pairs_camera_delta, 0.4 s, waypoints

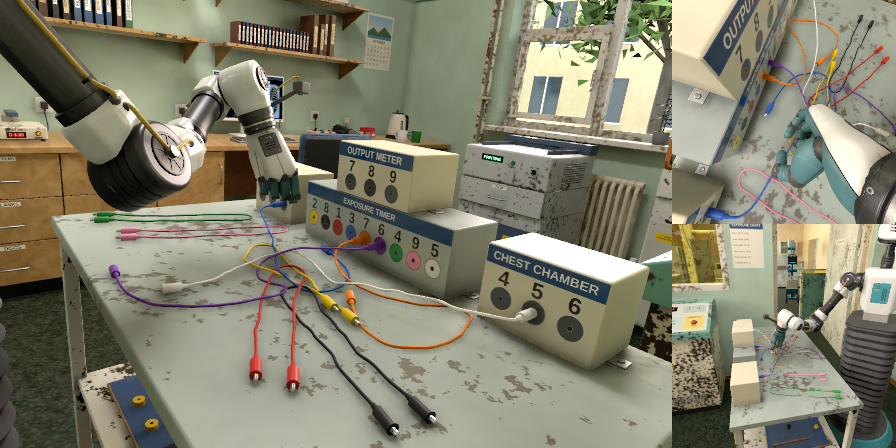R -99 -58 918, 1 68 74, 46 65 -61, 11, tips 17 28 106, 17 66 107, 6 44 74, -10 40 66, -21 39 59. Base. Camera 1109, 8 -96 -27

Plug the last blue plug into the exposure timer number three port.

position x=+31 y=+38 z=-20 rotation rx=-4.6 ry=-16.8 rz=-13.7 grip=+4 thumb thumb_x=+0 thumb_y=-3 thumb_z=+0 index index_x=+0 index_y=+3 index_z=+0 middle middle_x=+0 middle_y=+0 middle_z=+0 ring ring_x=+0 ring_y=+0 ring_z=+0 little little_x=+0 little_y=+0 little_z=+0 | base forward=+0 left=+0 turn_left=+0.0
